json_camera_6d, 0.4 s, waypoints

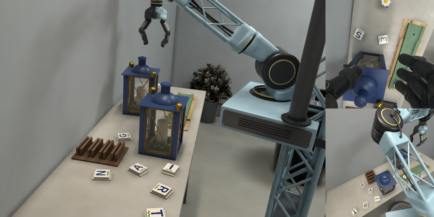R -42 -348 1662, -6 92 38, 100 6 0, 66, tips 0 -46 176, 30 43 178, 0 43 178, -30 43 178. Camera 651, 7 -92 -38
{"arm": {"position": [-0.042, -0.348, 1.662], "rotation": [0.022, -0.379, 0.925, 0.998, 0.060, 0.001], "gripper": 0.066, "thumb": [0.000, -0.046, 0.176], "index": [0.030, 0.043, 0.178], "middle": [0.000, 0.043, 0.178], "ring": [-0.030, 0.043, 0.178]}}

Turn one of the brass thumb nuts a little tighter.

{"arm": {"position": [-0.043, -0.366, 1.710], "rotation": [0.093, -0.373, 0.923, 0.993, 0.097, -0.061], "gripper": 0.076, "thumb": [0.000, -0.050, 0.176], "index": [0.030, 0.048, 0.178], "middle": [0.000, 0.048, 0.178], "ring": [-0.030, 0.047, 0.178]}}
